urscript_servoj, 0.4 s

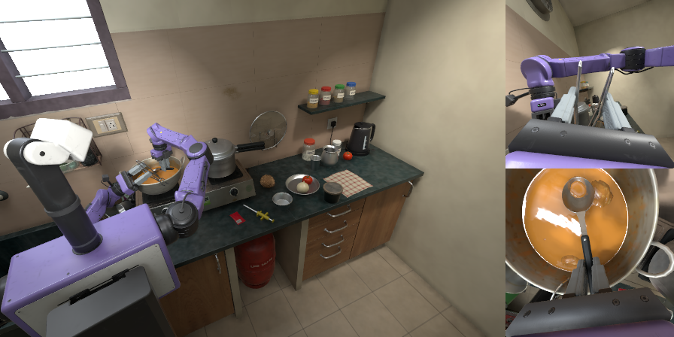R joints 111 42 68 64 75 105 -35, 631 -333 287, 6 2 -100, 36 -93 0, 14. L joints 48 -2 129 75 -26 -48 79, 490 -224 392, -10 -91 39, -93 -6 -37, 49. Torso joints 815. Base. Camera -543 -139 974, 71 -45 -55, -56 -83 -5
servoj([1.9413, 0.7294, 1.1825, 1.1114, 1.3044, 1.8255, -0.6175]) # right
rq_move(216) # right
servoj([0.8370, -0.0325, 2.2585, 1.3156, -0.4555, -0.8345, 1.3820]) # left
rq_move(123) # left
set_torso([0.815])
set_base([0.000, 0.000, 0.0000])

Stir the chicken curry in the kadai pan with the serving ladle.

servoj([1.9490, 0.7082, 1.1617, 1.0702, 1.3047, 1.8739, -0.6394]) # right
rq_move(255) # right
servoj([0.8392, -0.0327, 2.2577, 1.3136, -0.4552, -0.8397, 1.3817]) # left
rq_move(149) # left
set_base([0.000, 0.000, -0.0002])
